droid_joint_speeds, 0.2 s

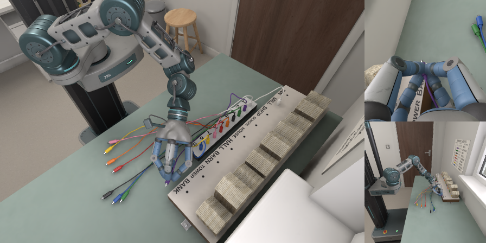R joints 53 -92 63 90 65 19 -115, 625 -136 821, 45 -74 -50, -31 40 -86, 6, tips 0 -11 154, 8 0 153, 0 15 157, -16 0 157. Torso joints 553. Camera 841 -270 1404, -43 41 -80, 74 68 -5

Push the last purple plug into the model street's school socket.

[0.15, -0.11, -0.20, 0.16, -0.16, -0.04, -0.01, 1.00, 0.000, 0.000, 0.000, 0.000, 0.000, 0.000, 0.000, 0.000, 0.000, 0.000, 0.000, 0.000, 0.000]
